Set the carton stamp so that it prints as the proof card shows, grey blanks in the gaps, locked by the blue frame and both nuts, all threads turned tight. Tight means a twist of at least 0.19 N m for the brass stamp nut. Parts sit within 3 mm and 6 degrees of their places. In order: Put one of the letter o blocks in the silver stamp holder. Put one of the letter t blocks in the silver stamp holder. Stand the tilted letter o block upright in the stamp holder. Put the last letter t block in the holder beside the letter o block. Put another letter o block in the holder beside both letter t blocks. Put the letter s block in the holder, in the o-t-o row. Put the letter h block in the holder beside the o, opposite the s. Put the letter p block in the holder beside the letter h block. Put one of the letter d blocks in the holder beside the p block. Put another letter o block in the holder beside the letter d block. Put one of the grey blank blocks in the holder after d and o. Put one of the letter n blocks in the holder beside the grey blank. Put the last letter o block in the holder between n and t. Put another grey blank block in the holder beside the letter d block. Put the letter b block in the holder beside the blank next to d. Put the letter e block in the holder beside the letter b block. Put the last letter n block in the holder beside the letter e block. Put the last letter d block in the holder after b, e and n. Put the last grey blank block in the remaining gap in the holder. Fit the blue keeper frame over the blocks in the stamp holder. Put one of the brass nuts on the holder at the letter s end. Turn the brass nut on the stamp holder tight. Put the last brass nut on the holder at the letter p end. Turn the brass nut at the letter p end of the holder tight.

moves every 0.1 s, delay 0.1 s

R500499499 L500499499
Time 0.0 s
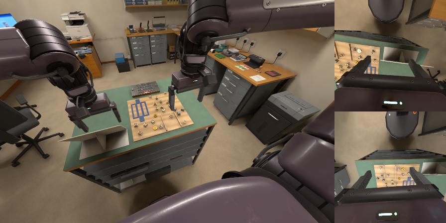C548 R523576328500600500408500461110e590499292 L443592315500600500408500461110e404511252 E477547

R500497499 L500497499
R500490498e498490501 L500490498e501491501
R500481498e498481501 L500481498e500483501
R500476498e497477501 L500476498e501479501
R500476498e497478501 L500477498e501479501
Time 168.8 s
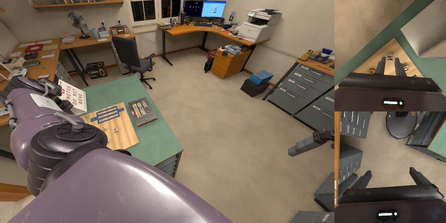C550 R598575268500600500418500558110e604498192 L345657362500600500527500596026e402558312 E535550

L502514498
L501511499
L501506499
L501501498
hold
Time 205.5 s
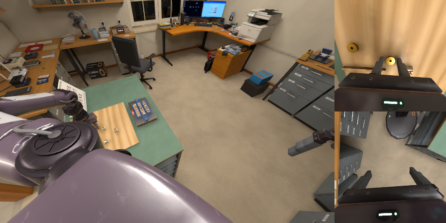C550 R598575268500600500418500558110e604498192 L383664346500600500589500546038e389550286 E535550

hold
hold
L500499498
hold
hold
hold
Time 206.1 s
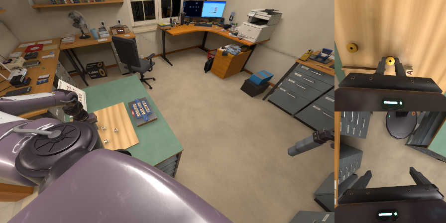C550 R598575268500600500418500558110e604498192 L383664346500600500589500546025e389550287 E535550

L500487499500500500490
L501475499500499500500
L509470500500493500500
L519471502500485500500
L538480506500471500500
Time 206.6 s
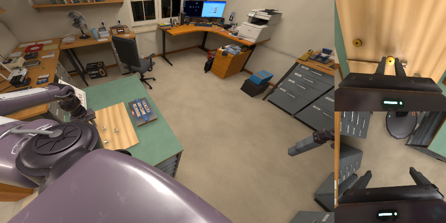C550 R598575268500600500418500558110e604498192 L388653347500600500583500556025e388547282 E535550

L555492510500458500500e501513509
L562497513500452500500e504515519
L561498513500451499500e505513524
L561498511500451499500
L561497511500451499500
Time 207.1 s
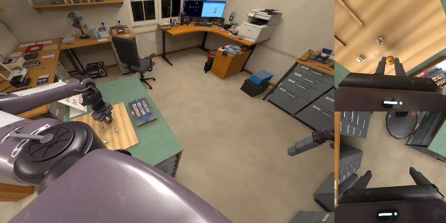C550 R597575268500600500418500558110e604498192 L419651354500600500511500599025e391554291 E535550

L561497510500451500500
L561497511500450499500
L560497511500451499500
L560497511499452499500
L555498510499455500500
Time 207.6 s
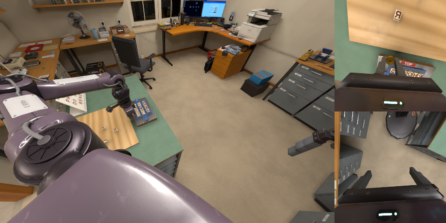C550 R597575268500600500418500558110e603498192 L449650360500600500434500575025e399555308 E535550

L548499508500461500500
L534502505501472499500
L518506502501484499500
L507506500500492500500
hold
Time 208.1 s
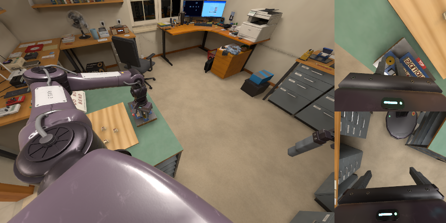C550 R597575267500600500418500558110e603498191 L468652363500600500405500531025e411555323 E535550

hold
L500499499
hold
hold
hold
L500501499
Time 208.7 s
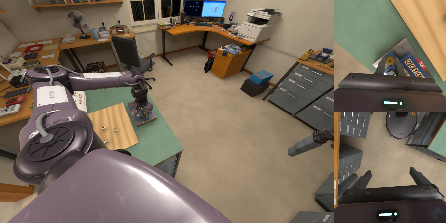C550 R597575268500600500418500558110e603498191 L468652364500600500405500530025e413556324 E535550

L500503500
L501504500e504499504
L501504499e503497503
L500503499
L500503498
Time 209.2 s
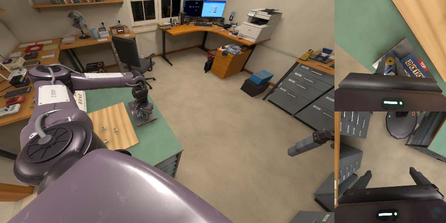C550 R597575268500600500418500558110e603498191 L468654364500600500405500530025e414555324 E535550

L500503498
L500503498
L500503498
L500502499
hold
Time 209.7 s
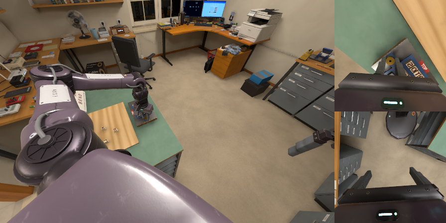C550 R597575268500600500418500558110e603498191 L468656364500600500405500530025e414555325 E535550

hold
hold
L500501499501514500500
L500500499501530500500
L500500499500542500500
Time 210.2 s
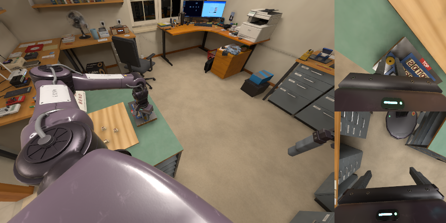C550 R597575268500600500418500558110e603498192 L468656364500600500413500550025e414556325 E535550

L500500499500550500500
L500500499500553500500
L500500499500554500500e503498503
L500500499500554500500
L500500499500554500500
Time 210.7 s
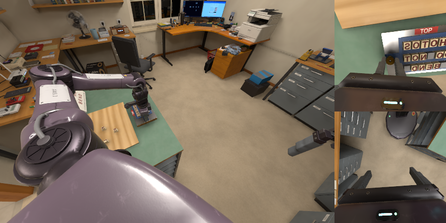C550 R597575268500600500418500558110e603498192 L468656364500600500493500600025e414555325 E535550

L500500499500554500500
L500500499501554500500e502497503
L500500499501554500500
L500500499500554500500
L500500499500554500500
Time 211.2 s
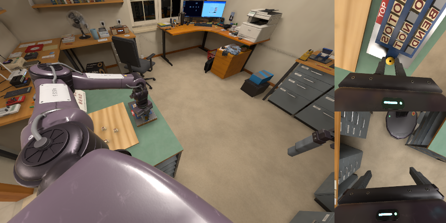C550 R597575268500600500418500558110e603498192 L468656364500600500575500566025e414554325 E535550

L500500499501554500500
L500500499501554500500e502497503
L500500499500554500500
L501500499500554500500
L501500499501553500500
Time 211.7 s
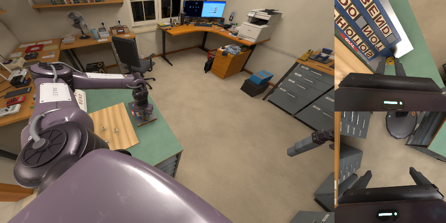C550 R597575268500600500418500558110e603498192 L468657364500600500595500470025e415554326 E535550

L501500499501553500500
Re500501502 L500500499500554500500e503496503
L500500499500554500500
L500499499501554500500
L501499499501553500500
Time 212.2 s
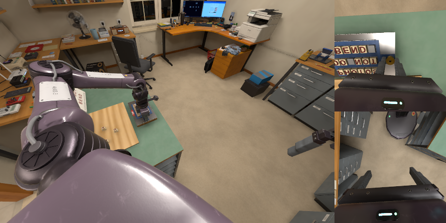C550 R597575268500600500418500558110e603498192 L468656364500600500525500403025e415552326 E535550

L501499499501549500500
L501499499501538500500
L501499499501526500500
L501499499501514500500
hold
